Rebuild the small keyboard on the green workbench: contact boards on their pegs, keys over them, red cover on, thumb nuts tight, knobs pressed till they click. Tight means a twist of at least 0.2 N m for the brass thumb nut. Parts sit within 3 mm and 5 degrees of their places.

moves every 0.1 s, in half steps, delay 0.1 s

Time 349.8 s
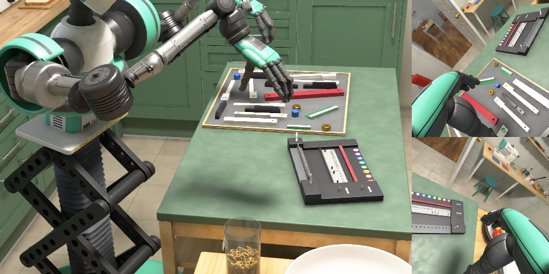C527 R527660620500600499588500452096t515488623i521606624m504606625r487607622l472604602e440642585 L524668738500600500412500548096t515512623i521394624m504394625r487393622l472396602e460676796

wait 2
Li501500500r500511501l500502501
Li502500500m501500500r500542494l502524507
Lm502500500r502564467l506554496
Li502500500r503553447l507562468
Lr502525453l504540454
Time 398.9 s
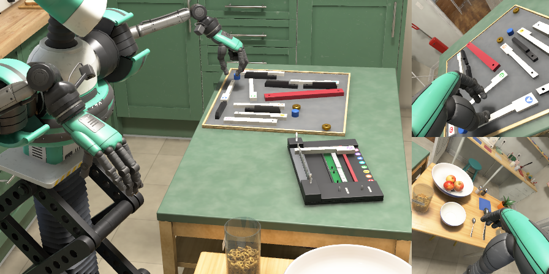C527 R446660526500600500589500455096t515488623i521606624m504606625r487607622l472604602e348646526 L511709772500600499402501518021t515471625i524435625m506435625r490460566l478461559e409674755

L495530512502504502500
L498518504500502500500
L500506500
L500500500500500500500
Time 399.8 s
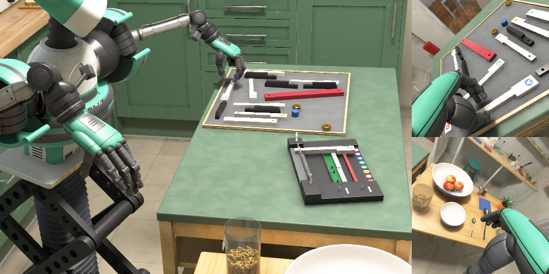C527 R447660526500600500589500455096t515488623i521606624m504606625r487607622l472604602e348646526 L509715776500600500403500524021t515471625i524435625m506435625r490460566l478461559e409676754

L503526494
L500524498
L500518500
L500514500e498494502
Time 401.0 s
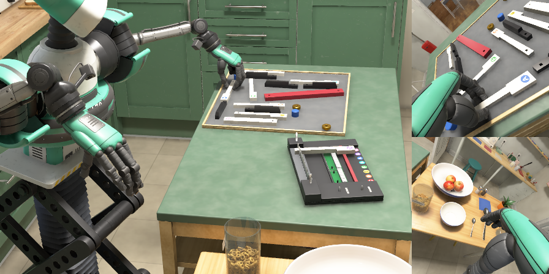C527 R447660526500600500589500455096t515488623i521606624m504606625r487607622l472604602e348646526 L510722775500600500403500524011t515465625i524440626m506440626r490460566l478461559e409676754

Lt501495498i499502499m500502499l501500500
Lt501487495i498504497m499504497r500500498l501499498
Lt502480493i498506497m499507497r500500497
Li498508497m499508496l501500497
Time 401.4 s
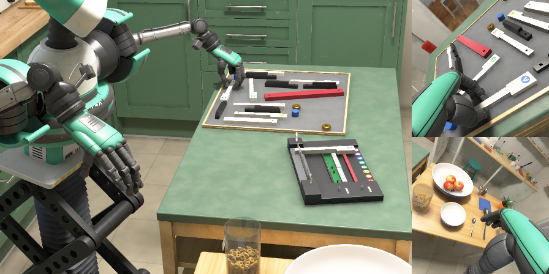C527 R447660526500600500589500455096t515488623i521606624m504606625r487607622l472604602e348646526 L510722775500600500403500524008t515464624i524440625m506440625r490460565l479461558e409676754

Lt502483494r500500497l500500498
Li499509497r500500497l500500498
Ll500500498
Lr500500497l501499498
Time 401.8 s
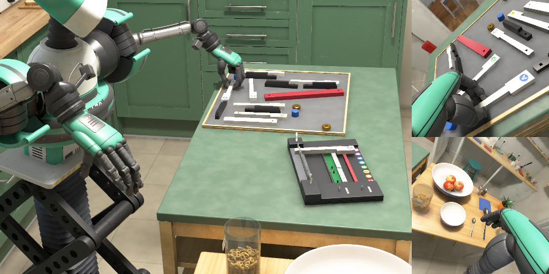C527 R447660526500600500589500455096t515488623i521606624m504606625r487607622l472604602e348646526 L510722775500600500403500524007t515463624i524440625m506440625r490460561l479460555e409676754

L500490500
L500472500i498509497r500499497l500499498
L505450486500494500500
L513430465500486500500
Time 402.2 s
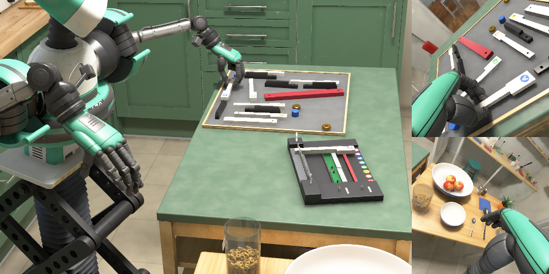C527 R447660526500600500589500455096t515488623i521606624m504606625r487607622l472604602e348646526 L510718775500600500403500523007t515463624i524440625m506440625r490459558l479459553e409675754

L526432440500476500500r499499498l500499498e497480506
L536450413500466500500e503484506
L544472396500458500500e515480511
Re500498500 L546488390498456498500r500498499e531484515
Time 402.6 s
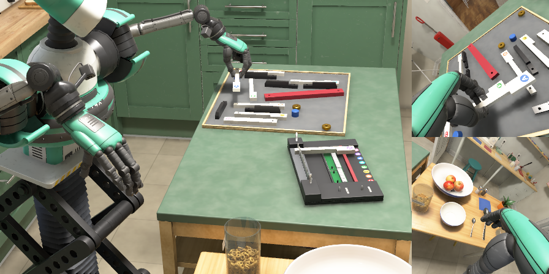C527 R446660526500600500589500455096t515488623i521606624m504606625r487607622l472604602e348646526 L516706760500600500400500503007t515463624i524440625m506440625r490458556l478458551e409671756

L546496388498456498500e553488517
L546496388498454498500e577490519
L544502390498454500500e599488519
L546498390498454498500e621476513
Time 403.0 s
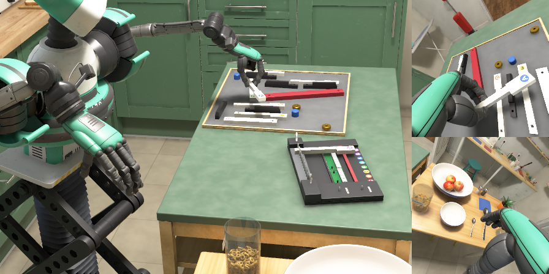C527 R446660526500600500589500455096t515488623i521606624m504606625r487607622l472604602e348646526 L525706737501600500404501470007t515463624i524440625m506440625r490457556l478458551e419668759

L548498388498454498500e640468503
L546498388498454498500
L546500388500454498500
L544500388500456500500
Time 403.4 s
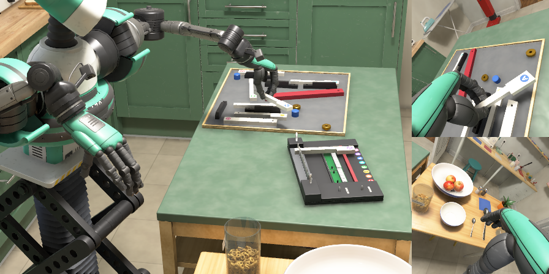C527 R447660526500600500589500455096t515488623i521606624m504606625r487607622l472604602e347646526 L535705713502600500420501441007t515463624i524440625m506440625r490457556l478458551e448661760

L547498386500456500500
L547498386498456498500t501484494m500508497
L545498386498456498500
L544498388500456500500
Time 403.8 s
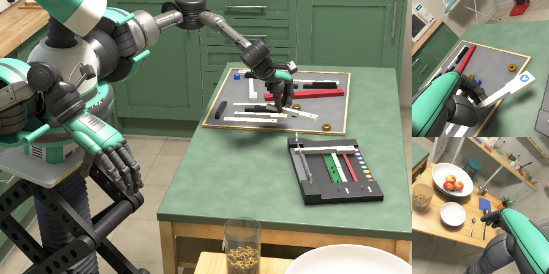C527 R447660526500600500589500455096t515488623i521606624m504606625r487607622l472604602e347646526 L545706690502600501443502418007t515463624i524440625m506440625r490457556l478458551e481647743

L545496386500456500500e587472359
L545498386498456498500e567484357
L542500391498458498500e549496360
L537504403500462500500
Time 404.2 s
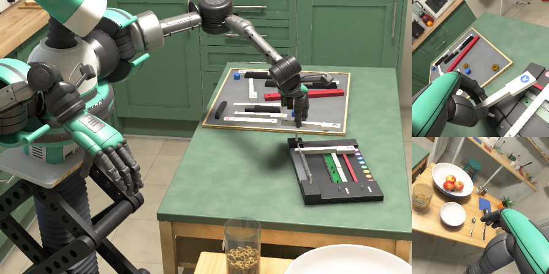C527 R447660526500600500589500455096t515488623i521606624m504606625r487607622l472604602e348646526 L554705666502600502473503404007t514463624i524441625m506440625r490457556l478458551e500641714

L532510417500468500500
L526516434500474498500
L518524457500482498500
L510526479498492498500
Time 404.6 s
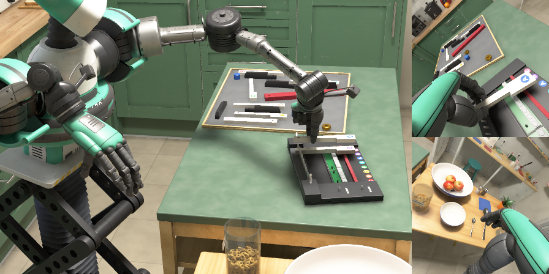C527 R447660526500600500589500455096t515488623i521606624m504606625r487607622l472604602e347646526 L560708650501600504496504400007t514463624i524441625m506440625r490457556l478458551e505644688

L505520492498498498500
L502508500
hold
hold
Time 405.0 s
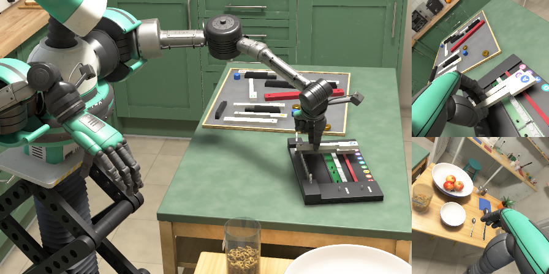C527 R447660526500600500589500455096t515488623i521606624m504606625r487607622l472604602e347646526 L561712648502600503498503400007t514463624i524441625m506440625r490457556l478458551e505647683

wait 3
L500500502
hold
L500500502
hold
hold
L502502500501498508500
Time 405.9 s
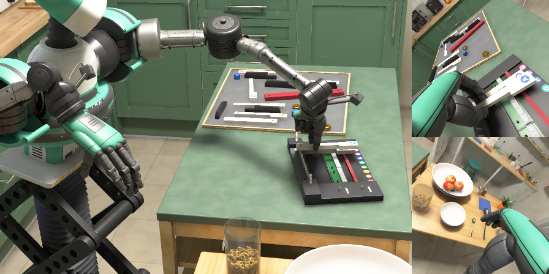C527 R447660526500600500589500455096t515488623i521606624m504606625r487607622l472604602e347646526 L561712648502600503498503400007t514463624i524441625m506440625r490457556l478458551e505647683

L502508500503496516500
L502512498501498514500
L502512500499500508500
L500512500
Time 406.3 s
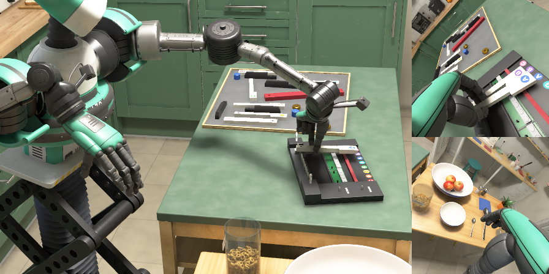C527 R447660526500600500589500455096t515488623i521606624m504606625r487607622l472604602e347646526 L562714648493600504499503400007t514463624i524441625m506440625r490457556l478458551e504650678

L500512500500498500500
L500510502500494498500
L500508504500490498500
L500504504500492500500
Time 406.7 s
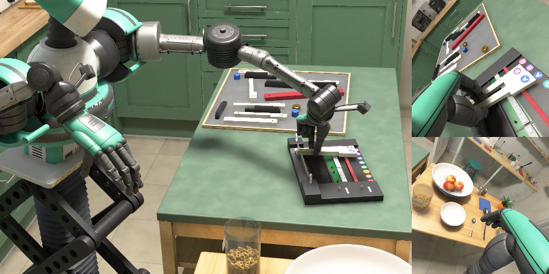C527 R447660526500600500589500455096t515488623i521606624m504606625r487607622l472604602e347646526 L562717649493600503503503400007t514463624i524441625m506440625r490457556l478458551e504652677

hold
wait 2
Lt500492497i499505498m500504498
L500498500t499500500i500501500m500501500
Lt500501500i500499500m500499500
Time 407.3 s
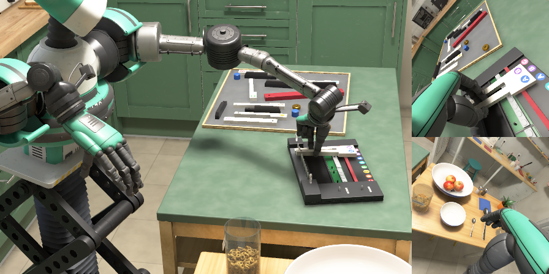C527 R447660526500600500589500455096t515488623i521606624m504606625r487607622l472604602e347646526 L562717649493600503504503400008t514463624i524441625m506440625r490457556l478458551e504652676

Lt500501500i500498500m500498500
Lt500501500i500497500m500497500
Lt500502500i500497500m500497500
hold
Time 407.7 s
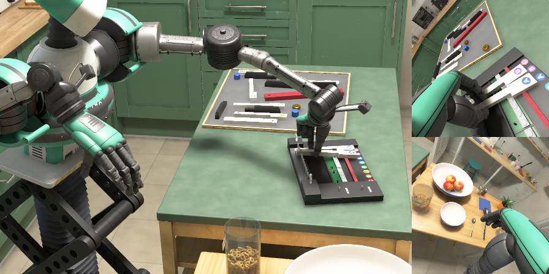C527 R447660526500600500589500455096t515488623i521606624m504606625r487607622l472604602e347646526 L562717649493600503504503400012t514466625i524439625m506438625r490457556l478458551e504652676

Lt501503500i500500499m500501500r500501501l500501501
Li500501500m500501500r500501502
Lr500502506l501502505
Lr500501504l501501504
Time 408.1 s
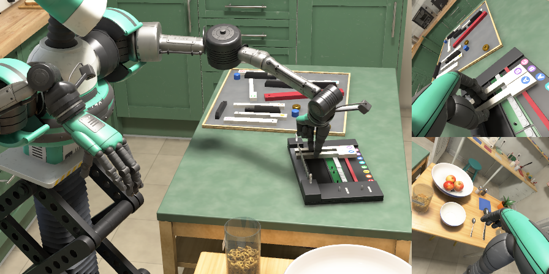C527 R447660526500600500589500455096t515488623i521606624m504606625r487607622l472604602e347646526 L562717649493600503504503400016t515468625i524437625m506437625r490458557l478459551e504652676

Lr500502507l501502504
Lr500501505l501502503
hold
Lr500500502l500500502
